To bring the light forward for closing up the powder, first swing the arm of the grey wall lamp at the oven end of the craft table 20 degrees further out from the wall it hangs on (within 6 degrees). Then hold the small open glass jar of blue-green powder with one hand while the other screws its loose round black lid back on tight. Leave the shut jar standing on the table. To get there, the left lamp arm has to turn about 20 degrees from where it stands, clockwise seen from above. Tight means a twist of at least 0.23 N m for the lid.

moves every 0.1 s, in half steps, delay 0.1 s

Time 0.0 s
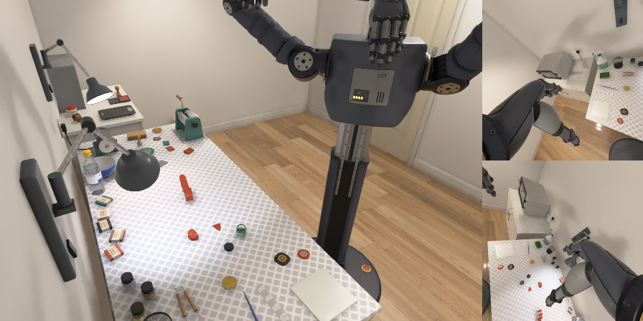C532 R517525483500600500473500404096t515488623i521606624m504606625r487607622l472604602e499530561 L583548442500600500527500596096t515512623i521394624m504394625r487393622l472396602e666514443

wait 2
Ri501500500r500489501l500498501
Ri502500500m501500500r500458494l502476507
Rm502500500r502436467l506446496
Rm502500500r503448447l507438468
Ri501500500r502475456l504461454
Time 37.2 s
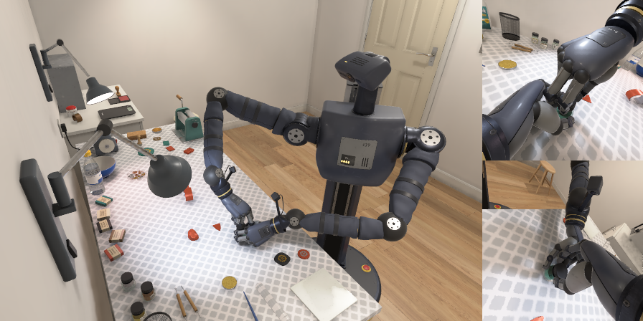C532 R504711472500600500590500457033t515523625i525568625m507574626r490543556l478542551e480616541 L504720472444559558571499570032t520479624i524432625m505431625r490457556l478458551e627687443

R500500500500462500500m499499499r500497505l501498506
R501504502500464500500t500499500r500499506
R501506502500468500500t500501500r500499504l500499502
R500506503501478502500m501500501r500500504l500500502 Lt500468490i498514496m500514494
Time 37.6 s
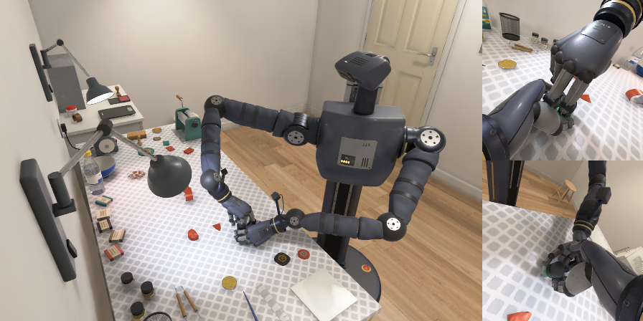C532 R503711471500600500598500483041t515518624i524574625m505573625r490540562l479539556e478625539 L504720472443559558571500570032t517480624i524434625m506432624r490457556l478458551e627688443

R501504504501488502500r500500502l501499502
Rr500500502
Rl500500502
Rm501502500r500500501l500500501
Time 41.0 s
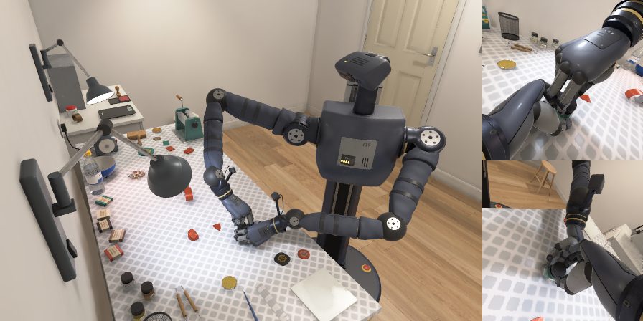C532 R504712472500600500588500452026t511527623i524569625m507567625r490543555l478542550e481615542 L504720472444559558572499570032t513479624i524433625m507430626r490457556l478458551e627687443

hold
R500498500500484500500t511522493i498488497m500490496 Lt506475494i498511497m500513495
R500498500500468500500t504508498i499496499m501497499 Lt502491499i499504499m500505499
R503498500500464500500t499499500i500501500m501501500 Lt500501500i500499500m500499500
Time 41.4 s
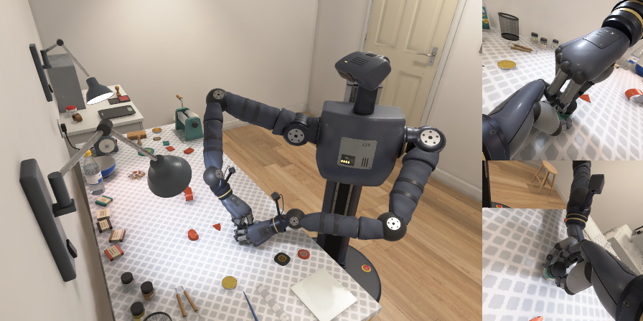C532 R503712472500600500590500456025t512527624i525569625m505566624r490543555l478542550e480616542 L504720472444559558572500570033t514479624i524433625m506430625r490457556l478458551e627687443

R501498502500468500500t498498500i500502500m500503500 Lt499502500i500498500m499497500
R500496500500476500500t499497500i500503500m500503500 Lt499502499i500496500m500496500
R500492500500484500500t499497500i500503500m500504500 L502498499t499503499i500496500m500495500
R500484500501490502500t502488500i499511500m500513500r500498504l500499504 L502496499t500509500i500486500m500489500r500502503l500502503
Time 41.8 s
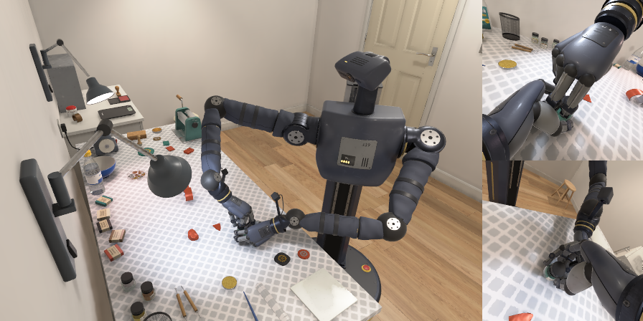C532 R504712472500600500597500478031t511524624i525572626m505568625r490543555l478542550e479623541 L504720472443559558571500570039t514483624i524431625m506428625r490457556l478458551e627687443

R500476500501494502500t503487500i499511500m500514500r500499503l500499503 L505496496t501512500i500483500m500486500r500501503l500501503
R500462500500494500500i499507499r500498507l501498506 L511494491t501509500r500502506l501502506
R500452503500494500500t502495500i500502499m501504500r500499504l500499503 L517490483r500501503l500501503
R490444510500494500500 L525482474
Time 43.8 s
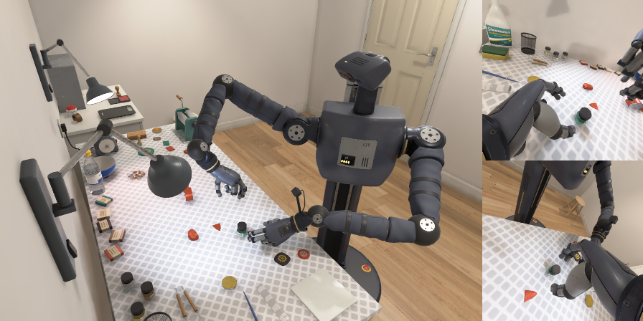C532 R493685483500600500600500494057t515510624i524582626m507583625r490540566l479540560e487603548 L519704457443559558571499570066t515494624i524413625m506412625r490460566l479461560e642676427

hold
hold
hold
hold
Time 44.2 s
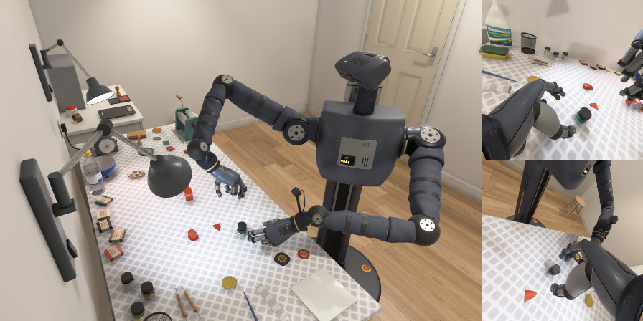C532 R493685483500600500600500494057t515510624i524582626m507583625r490540566l479540560e487604548 L519704457443559558571499570066t515494624i524413625m506412625r490460566l479461560e642676427

hold
hold
hold
hold
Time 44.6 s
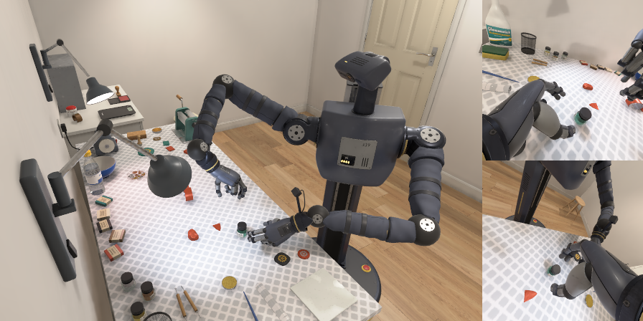C532 R493685483500600500600500494057t515510624i524582626m507583625r490540566l479540560e487604548 L519704457443559558571499570066t515494624i524413625m506412625r490460566l479461560e642676427

done
